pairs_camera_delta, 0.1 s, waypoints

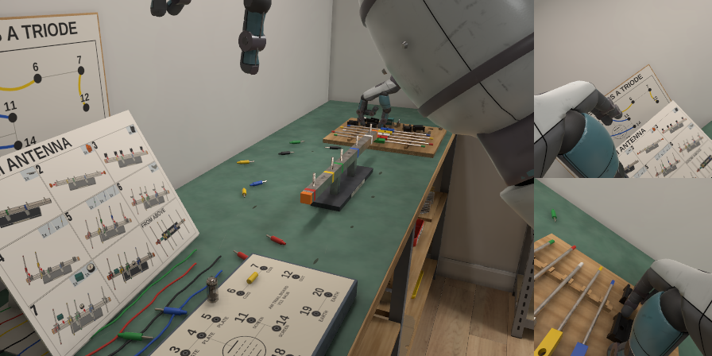R 388 -204 1783, -4 92 38, -89 -20 40, 26, tips 22 25 153, 22 90 154, 9 54 93. L -71 -180 581, -34 75 57, 72 59 -35, 119, tips 21 14 152, 30 -130 154, 6 -130 154. Base. Camera 498, 0 -93 -37

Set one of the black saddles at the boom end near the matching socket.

R: position x=+0 y=+0 z=+0 rotation rx=-0.4 ry=-0.7 rz=-0.2 grip=-6 thumb thumb_x=+0 thumb_y=+4 thumb_z=+0 index index_x=+0 index_y=-3 index_z=+0 middle middle_x=+0 middle_y=+0 middle_z=+0 | L: position x=+0 y=+0 z=+1 rotation rx=+0.1 ry=+0.0 rz=-0.1 thumb thumb_x=+0 thumb_y=+0 thumb_z=+0 | base forward=+0 left=+0 turn_left=+0.0
